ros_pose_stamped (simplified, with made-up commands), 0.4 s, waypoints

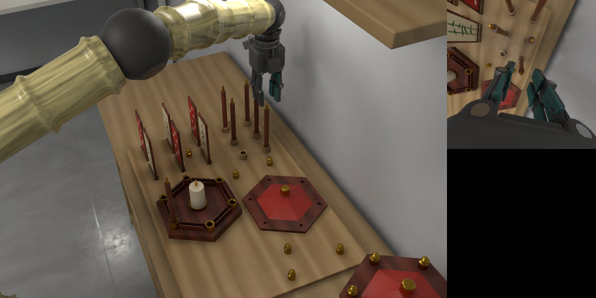R 985 -109 213, 0 0 -100, 97 -24 0, 36. Base. Camera 274 -974 974, 41 64 -65, 81 -58 -5
pose: {position: {x: 0.9853, y: -0.1095, z: 0.2133}, orientation: {x: 0.788, y: 0.616, z: -0.002, w: 0.001}}
gripper: {position: 0.0358}
base: {forward: 0.0000, left: 0.0000, turn_left: 0.000}

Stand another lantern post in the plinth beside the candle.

pose: {position: {x: 0.9845, y: -0.1105, z: 0.1346}, orientation: {x: 0.785, y: 0.619, z: -0.003, w: 0.001}}
gripper: {position: 0.0258}
